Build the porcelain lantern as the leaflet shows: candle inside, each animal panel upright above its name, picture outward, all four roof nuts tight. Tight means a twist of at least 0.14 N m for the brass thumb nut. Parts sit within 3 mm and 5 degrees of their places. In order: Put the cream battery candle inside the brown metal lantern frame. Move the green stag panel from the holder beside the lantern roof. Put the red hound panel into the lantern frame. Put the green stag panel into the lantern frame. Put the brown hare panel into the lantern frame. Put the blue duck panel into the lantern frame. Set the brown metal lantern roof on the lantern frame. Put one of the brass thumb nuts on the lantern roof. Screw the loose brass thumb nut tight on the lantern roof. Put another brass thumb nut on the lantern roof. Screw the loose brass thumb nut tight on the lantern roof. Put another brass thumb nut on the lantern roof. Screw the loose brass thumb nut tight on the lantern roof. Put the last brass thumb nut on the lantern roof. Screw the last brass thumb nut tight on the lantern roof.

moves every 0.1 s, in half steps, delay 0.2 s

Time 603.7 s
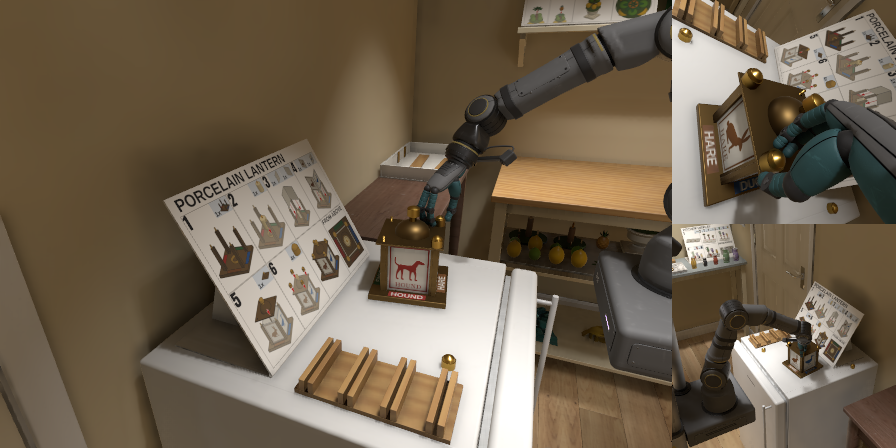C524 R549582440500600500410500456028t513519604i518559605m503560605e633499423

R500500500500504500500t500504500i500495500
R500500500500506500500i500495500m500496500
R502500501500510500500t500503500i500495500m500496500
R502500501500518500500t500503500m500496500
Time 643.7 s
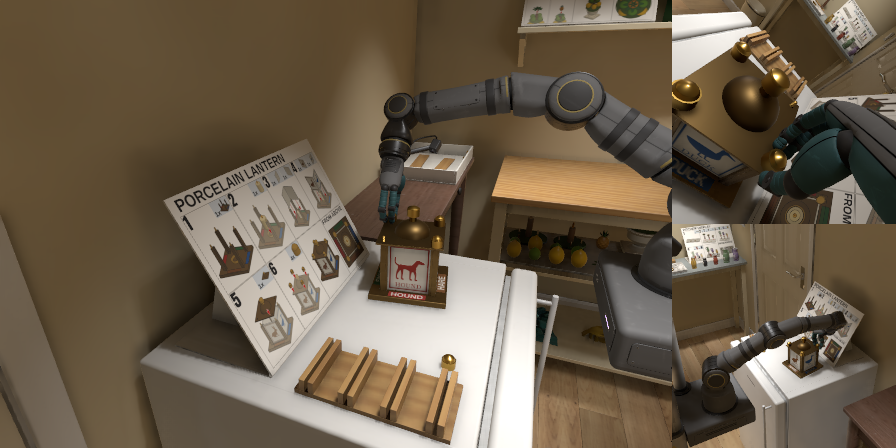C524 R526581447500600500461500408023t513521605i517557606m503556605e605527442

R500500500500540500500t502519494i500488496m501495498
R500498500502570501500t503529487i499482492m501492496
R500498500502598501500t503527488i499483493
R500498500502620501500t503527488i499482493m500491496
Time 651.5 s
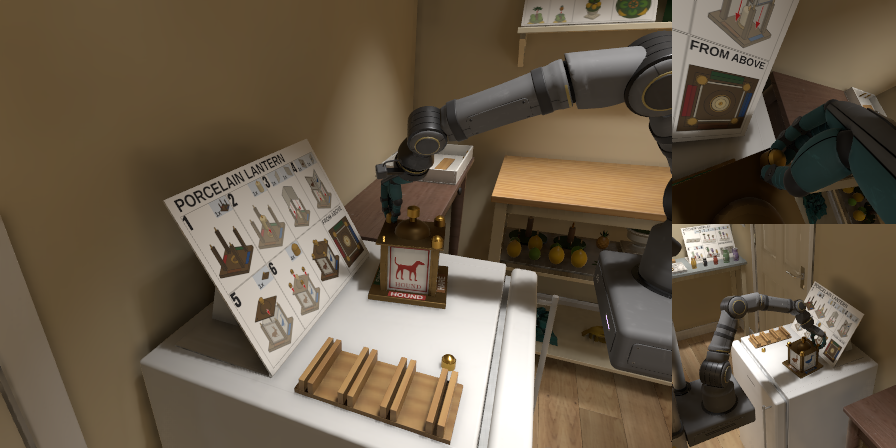C524 R526582447499600499483501599013t513526604i518553605m503550604e606513396

R497498500501604498500m500495498
R500498500501576498500t505524490
R500500500501544498500t505523490
hold
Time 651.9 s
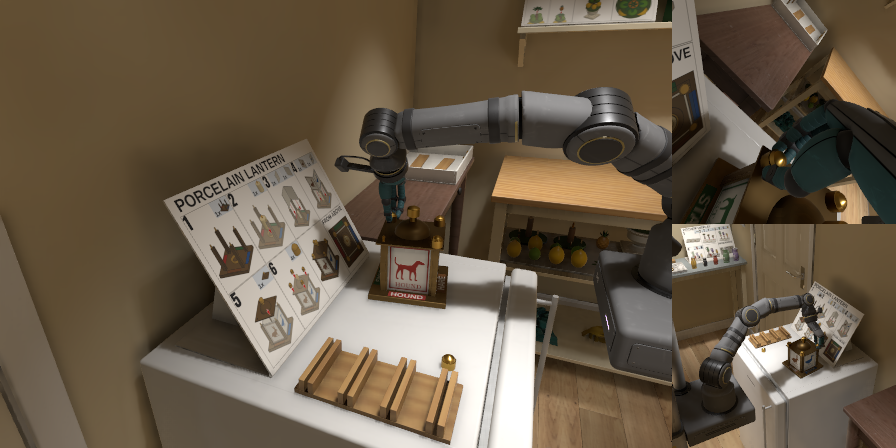C524 R526582447499600500554500584013t512526604i516553605m503551604e589534401

Rt505521491i501483493m501496498
Rt505520492i501484494
hold
Rt504521492
hold
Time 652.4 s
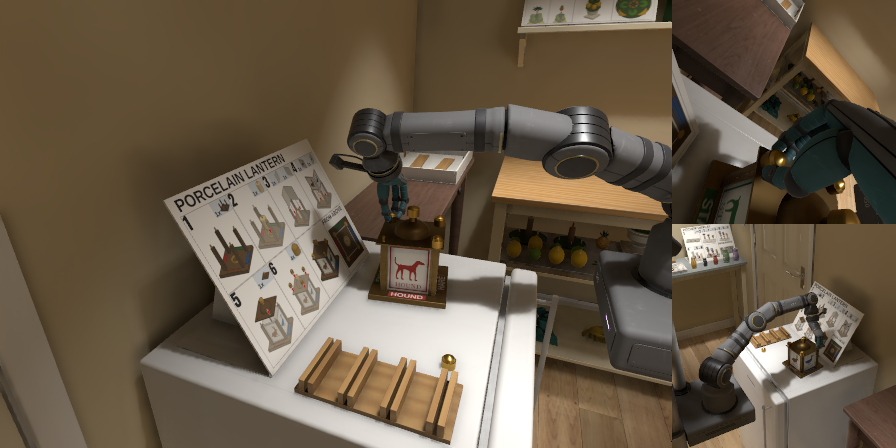C524 R526582446500600500561500579013t513526604i517553605m503551604e588537404

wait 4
R499498502498494499500t503516495i500488496m500497499
R499498502498490499500t501505499i500496499m500499500
R499496502500476500500t500499500i500501500m500501500
R500494500501460498500t500499500i500501500m500502500
R500492500501428498500t500499500i500502500m500502500
R500492500501400498500t500498500i500502500m500502500
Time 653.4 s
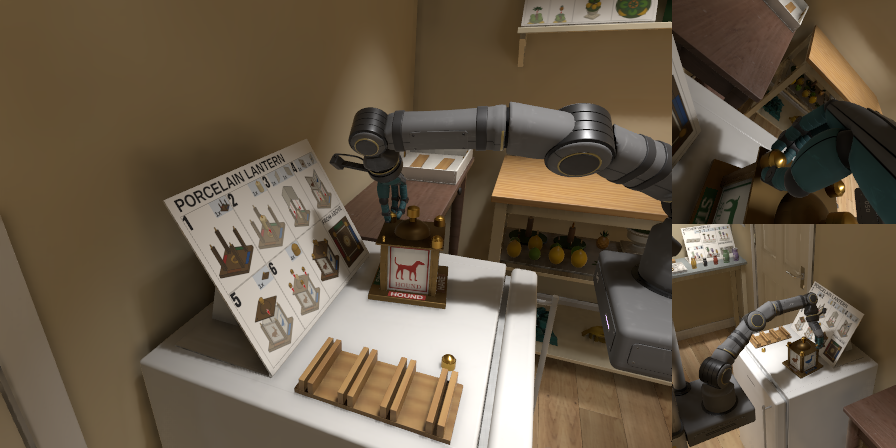C524 R526582447499600500556500583017t512524604i517554605m503552605e590533401

R501492498500380500500t500495500i500505500m500505500
R503494500500372500500t500495500i500504500m500505500
R503498500500370500500i501502500
R501500498500370500500t500499500m500502500
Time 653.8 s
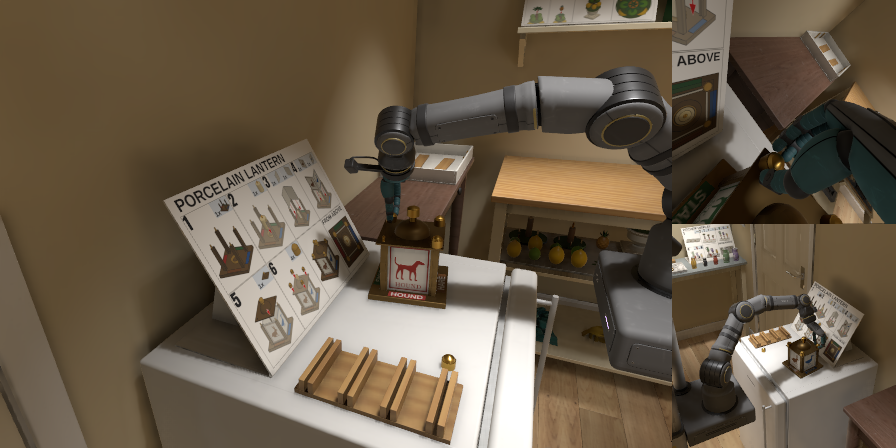C524 R525580447500600500503500600024t512521604i517558605m503556605e602517394

R501500498500370500500
R501500498500372500500
R500498503500376503500
R500496503500380503500
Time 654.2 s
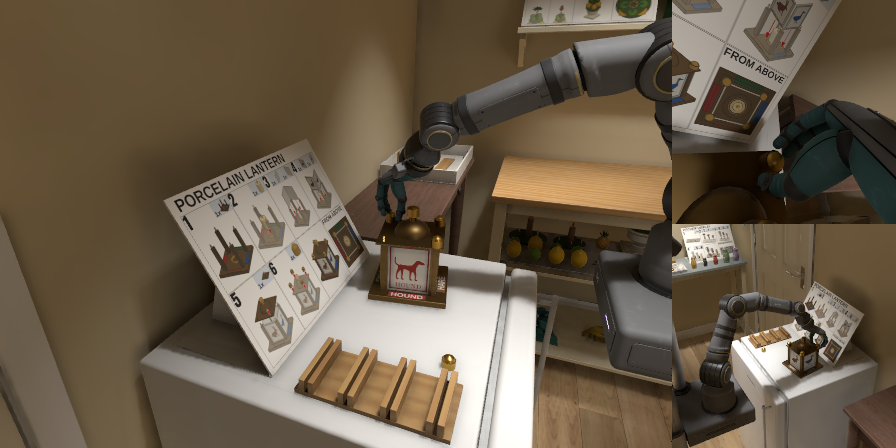C524 R526581446501600499434501575028t512519604i518559606m503559605e614505404

R501494506500378503500
R499494504499376502500
R498496503496372502500
R496496502496370502500e471554593
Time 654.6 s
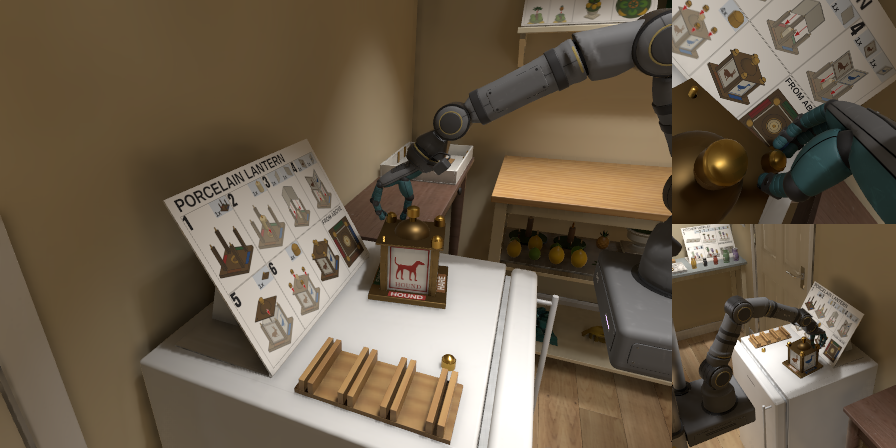C524 R526581446501600501403501523028t512519604i518559606m503559605e619503417

R498500503496368502500
R499500504496370502500
R501504506496390502500
R502506504497418500500
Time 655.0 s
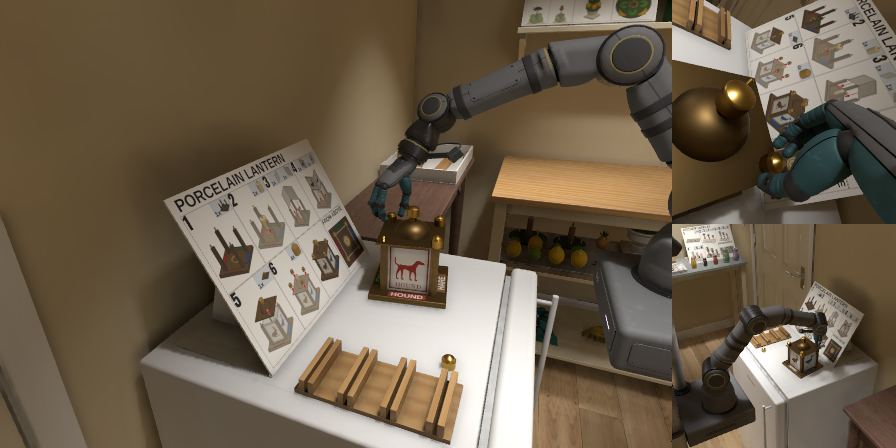C524 R526581446500600502418501443028t512519604i518559606m503559605e613514436

R503506502498452499500
R502502501498478499500
R502500501
hold
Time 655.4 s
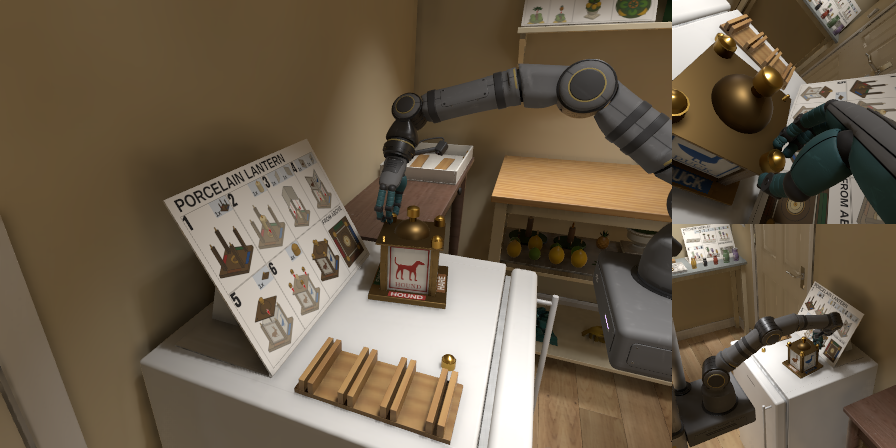C524 R526582446500600500452500412028t512519604i518559606m503559605e607524440

hold
R500498500500502500500t500504501i500495500m500496501
R500498500500504500500t500505501i500494500
R500498500500508500500t500505500i500494500m500495500
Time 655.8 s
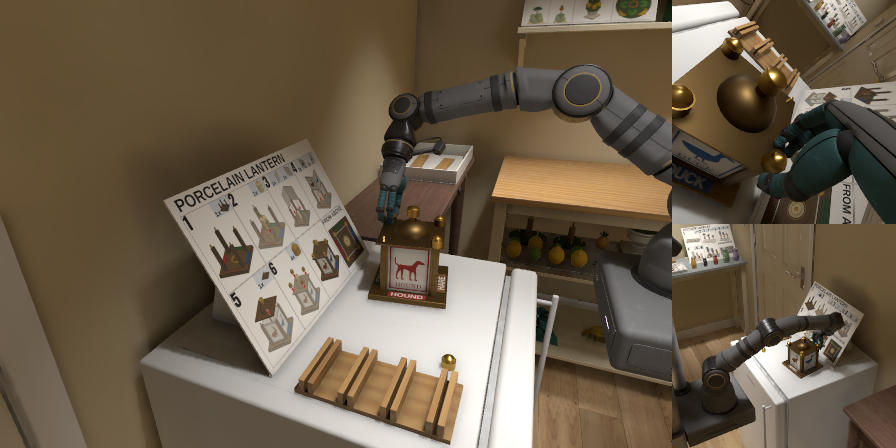C524 R526582446500600500453500412026t512519604i518558606m503558605e607524441

R500500503500512500500t500506500i500495500m500495500
R500500503500524500500t501512497i500492498m500496499
R500500503500540500500t503523491i499485494m501493497
R500498500500570500500i499485494
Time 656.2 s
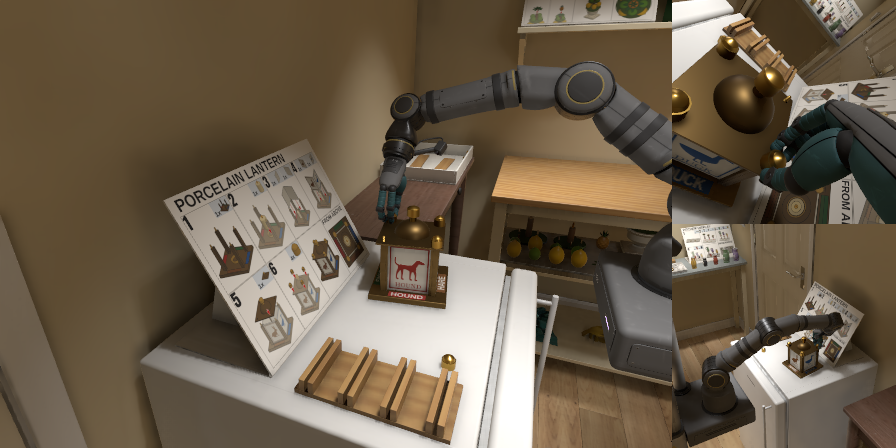C524 R526582446500600500449500414017t512524605i518554606m503553606e607523440

R500498500500598500500t503522491i499484494m500493497
R500498500500620500500t502521492
R500498500500626500500t503523491i498483493m500493497
R500498500500628500500t504524490m501493497
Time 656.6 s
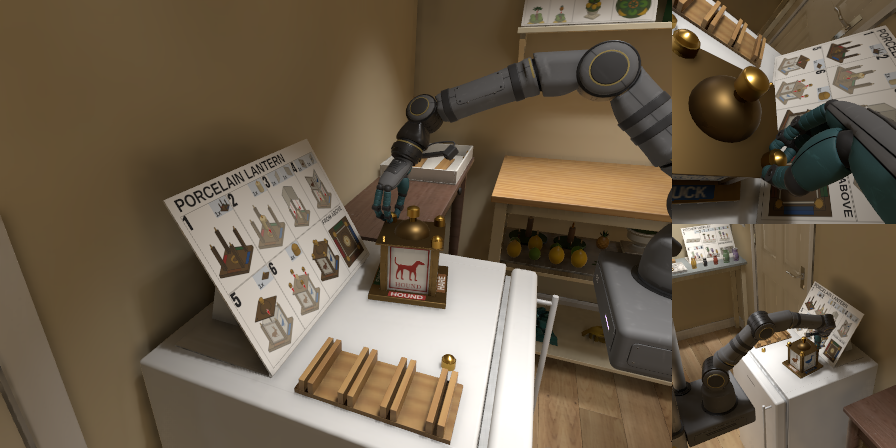C524 R526582446500600500414500450012t512526604i520552605m503551604e616511434

R499500502500624500500t505523491i497485494m501493498
R499500502502620501500t505520493i497486495m501494498
R499500502502616501500t505519493i498487495
R500500503500616500500t505517495i498488496m500494498
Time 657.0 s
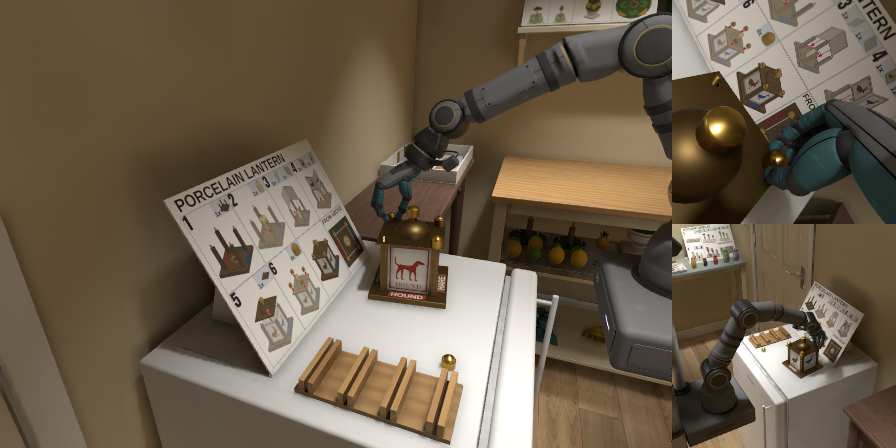C524 R526582446501600499402501520013t511527604i519552605m503552605e619504418

R500500503501622498500t506515495i498489496m500495498
R500498503503616500500t508514496
R499496502506600499500t509512497i499490497m501496498e444546418
R499496502506570499500t510511497i499491497
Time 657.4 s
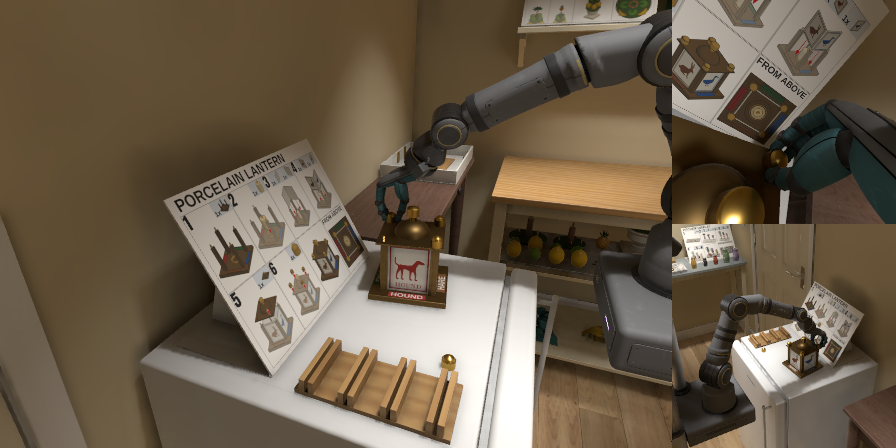C524 R526582446500600498430502572013t508527604i518552605m503552605e615505406

R500496500504538498500m500497499
R498498499501516498500
hold
hold
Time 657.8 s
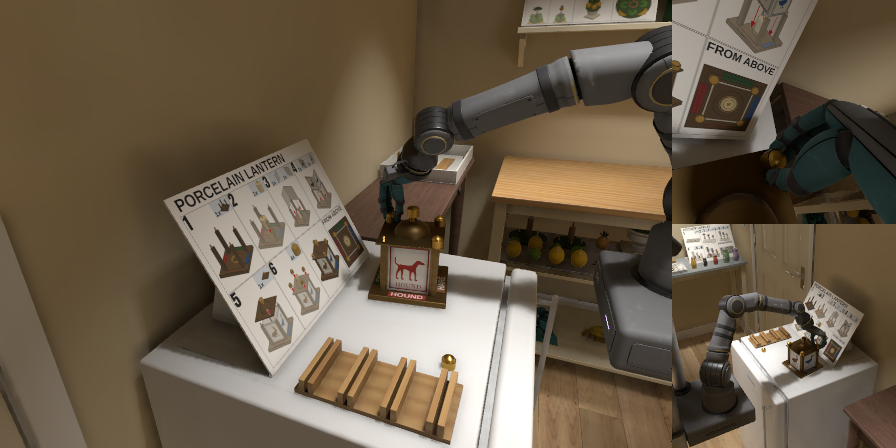C524 R526582447500600500463500593013t507526604i519552606m503551605e608511395

R500498500501508498500t511511497
R499498502501540498500
R499498502500570500500
R500498500500568500500
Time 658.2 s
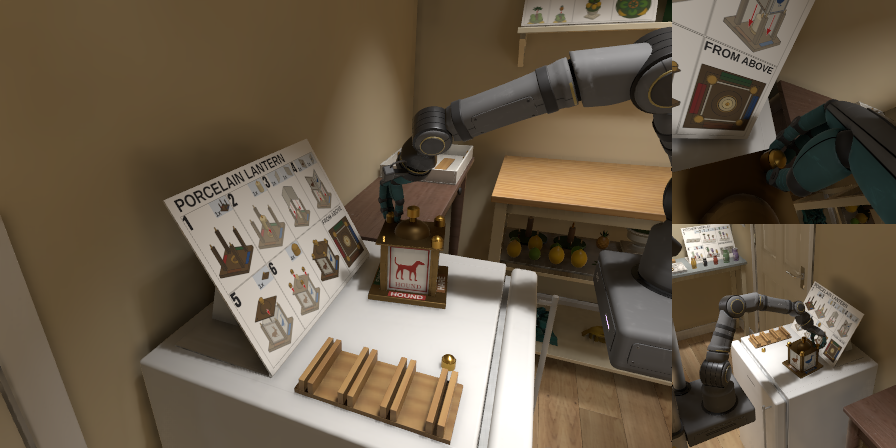C524 R526582447500600500468500595013t507527604i519552606m503551605e606512394

R500498500
Rt506510497
Rt506515495i498489496m501495498
Rt507518494i498487495m501494498
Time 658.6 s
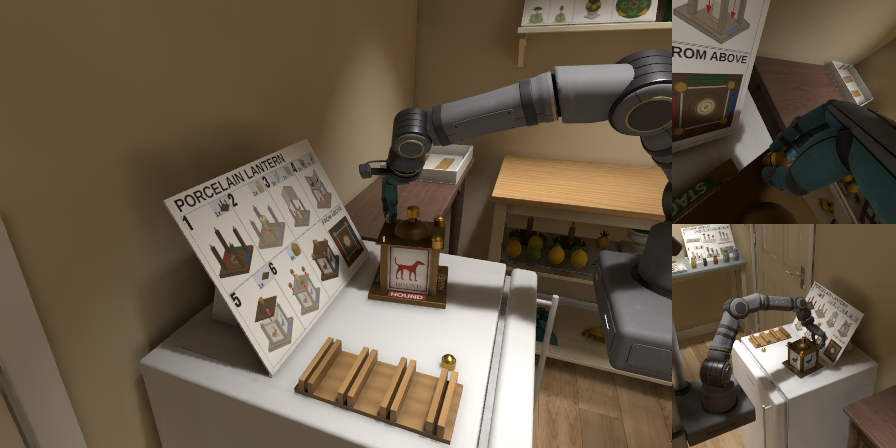C524 R525582446500600500497500600014t512526604i519552605m503552605e601518392

R504498501501504498500t507521492i498485494m501493497
R504498501500520500500t507522492i498484494
R506498502500536500500m500493497
R504500501498534499500
R504500501t507521492i499485494
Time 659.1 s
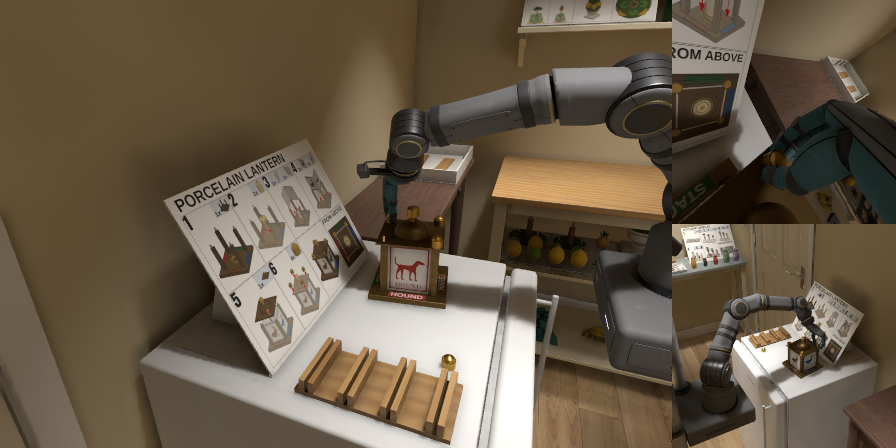C524 R526582446499600500506500600014t512526604i517553606m504552605e599520392

Rt508519493i500486495m500495498
R504500501500502500500t508517494i500487495
Rt508516495i499488496m500496499
hold
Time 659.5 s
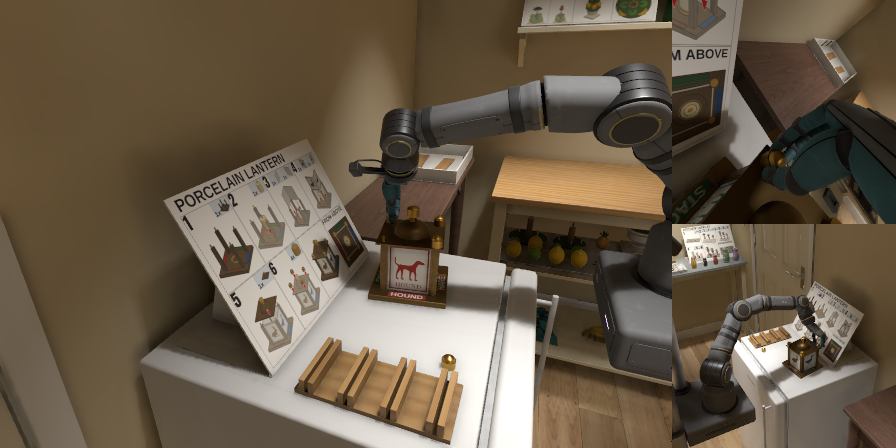C524 R526582446500600500515500599013t512526604i518552606m503551605e598522393

R502500501500504500500t506515495i498489496m501497499
R500498503500524500500t506514496m501498499
R499498502500542500500t506513496i499490497
R499500502500542500500i500489497m500497499
Rt507515495i500488496
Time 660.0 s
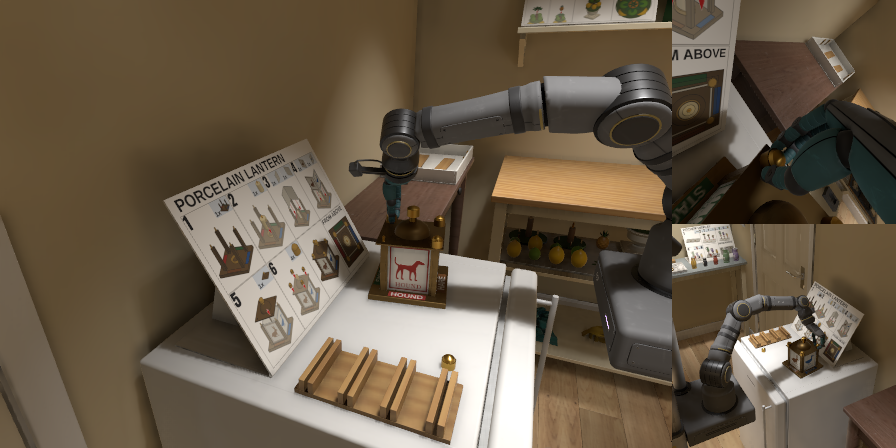C524 R526582446500600500521500598014t512525605i517553606m503552605e595525394

Rt503516495i499488496m500494498
Rt502517494i499487495
hold
Rt502513496i499490496m500495498
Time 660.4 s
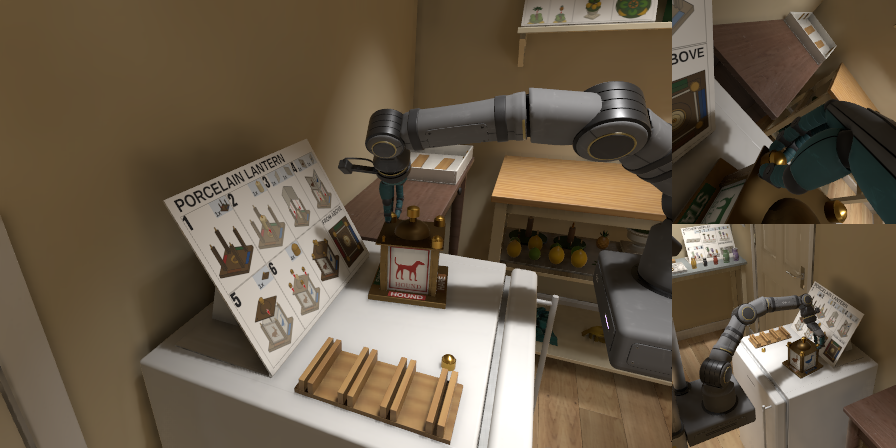C524 R525582447500600501535499594013t516526604i518552606m503552605e593528396

Rt501504499i499497499m500498499
Rt500499500i499501500m500501500
Rt500499500i500501500m500502500
Rt500498500i500502500m500502500
Rt500498500i500502500m500502500
R502498501t500494500i500506500m500505500
Rt499493500i499509499m501508500
Rt498494500i499507500
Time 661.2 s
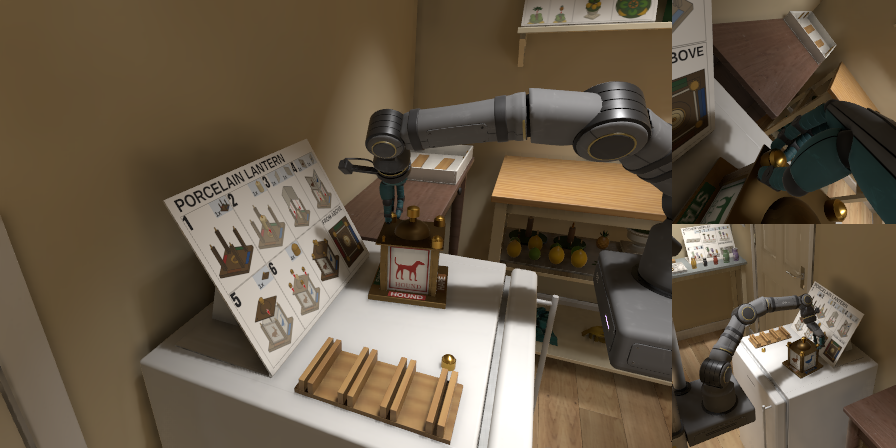C524 R526582446500600500535500594020t515523605i518556606m503555605e593528396

Ri500503500
Rm500501500
Ri500499500
hold
hold
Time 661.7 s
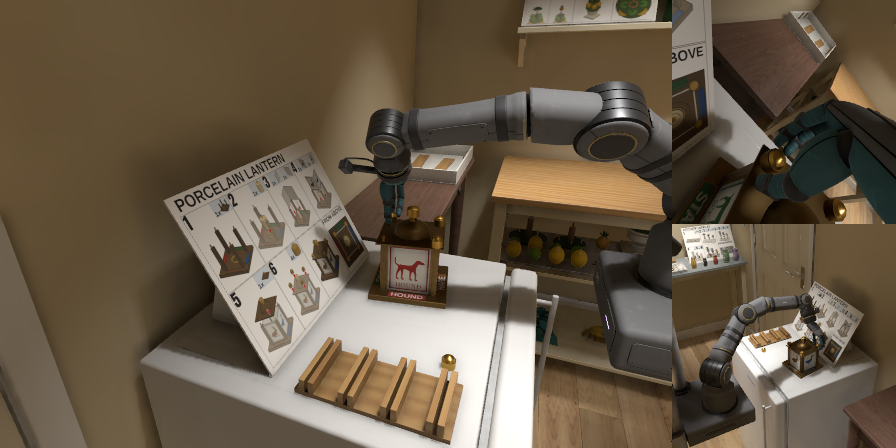C524 R526582446500600500535500594033t513516605i518562605m503562605e593528396

R502496501
R502478501
R502456501
R499426492500496500500
R498412476500488500500
R495424446500476500500
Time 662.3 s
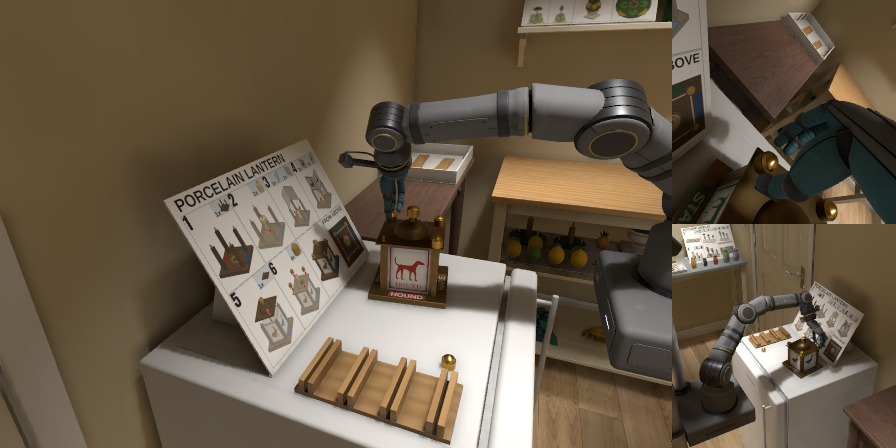C524 R526576446500600500535500594033t513516605i518562605m503562605e594526396

R494450418500464500500
R492488397498456499500
R493514390498454499500
R495534389498452499500
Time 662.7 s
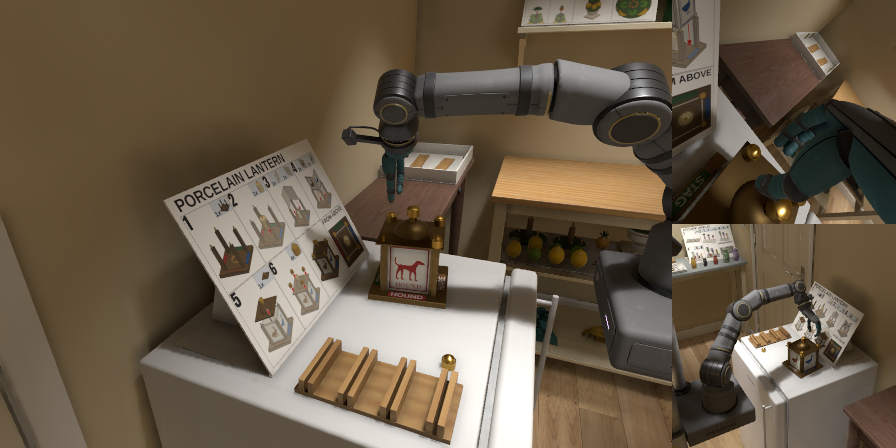C524 R525566434500600500518500598033t513516605i518562605m503562605e600520391

R497542390500452500500
R504544391500452500500
R510544393500454500500
R519542394500454500500
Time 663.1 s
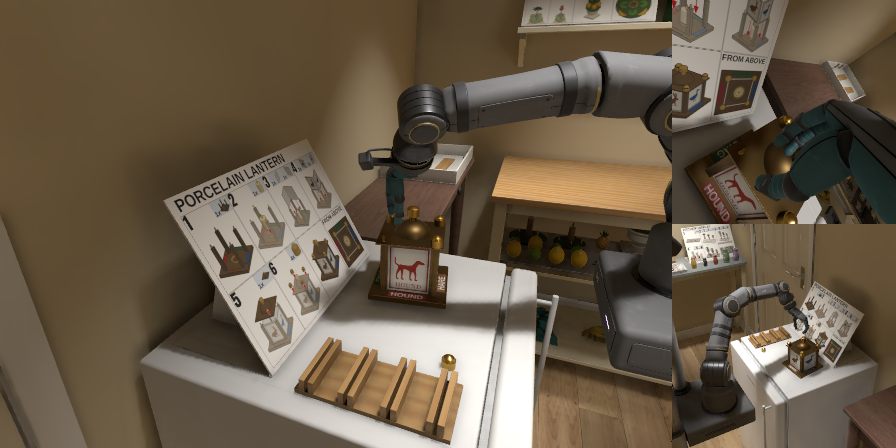C524 R524572415500600501490500600033t513516605i518562605m503562605e607516383

R526542395500452500500
R534542398500452500500
R539544397498452499500
R544550401498454499500
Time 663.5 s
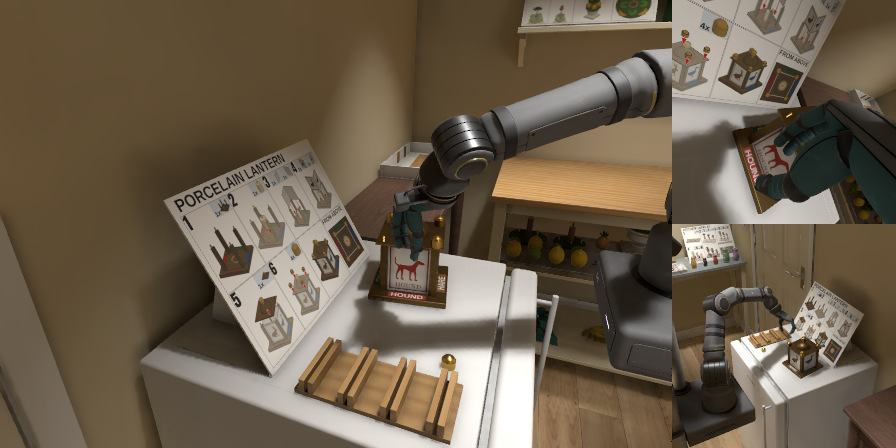C524 R528580397500600501463499593033t513516605i518562605m503562605e616512378

R544558401497454500500
R543570412500458500500
R536580425500464500500e521510468
R525582449500476500500e506520465
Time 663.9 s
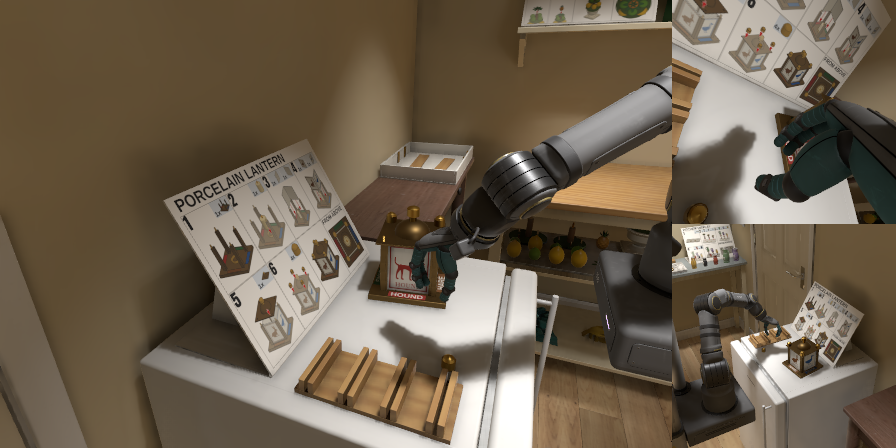C524 R536589380500600500440499580033t513516605i518562605m503562605e624509375

R514572471497486500500e497524468
R506548489
hold
hold
